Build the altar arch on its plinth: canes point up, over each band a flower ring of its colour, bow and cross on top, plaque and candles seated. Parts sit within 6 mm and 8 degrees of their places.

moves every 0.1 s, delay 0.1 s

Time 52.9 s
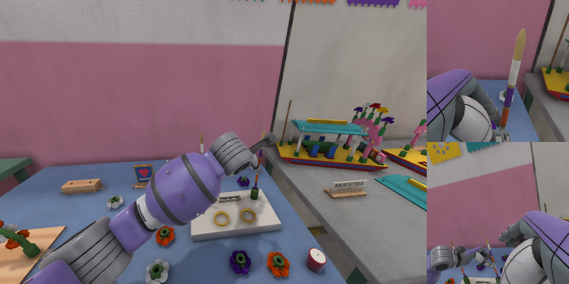C526 R585512285423563509495480598096t515488623i521606624m504606625r487607622e621535200 L534574353562576519525504403002t515466624i516443626m506456566r490458559e450571287 E494526

Lt500510500i499488500m500501503r500501504
Lt500508500m500501505r500501505
Lm500501505r500501505
Lm500500505
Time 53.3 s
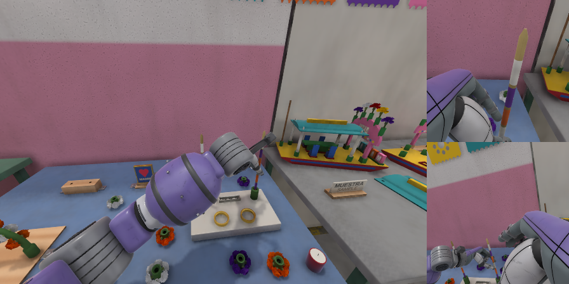C526 R585512285423563509495480598096t515488623i521606624m504606625r487607622e621535200 L534574353562576519525504403016t515475624i515431626m507457571r490459564e450571287 E494526

Lm500500502r500501502
Lm500500502
Lr500500501
L490500497
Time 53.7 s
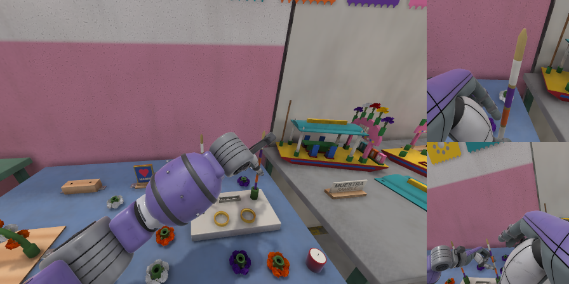C526 R585512285423563509495480598096t515488623i521606624m504606625r487607622e621535200 L534574353562576519525504403017t515475624i515431626m507457574r490460566e450571287 E494526

L476501492t500501500e476505497
L471508481500505502500t500506500i500494500e465509492
L474516467499512504500t500512500i500488500e462513487
L481521459499516505500t500514500i500486500e463514483
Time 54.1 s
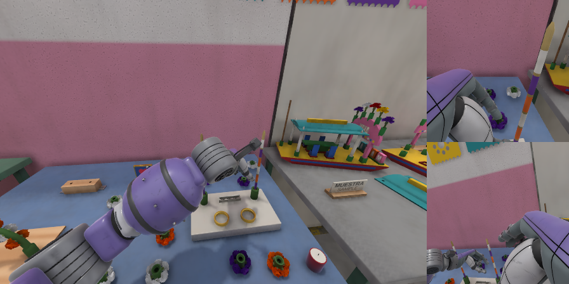C526 R585512285423563509495479598096t515488623i521606624m504606625r487607622e621535200 L524578345561578514517504402025t515480625i515425626m507457574r490460566e437575284 E494526

L487524455500518505500e466513482
L490525454499518505500e469511482
L490526453499519506500
L490525454499519506500
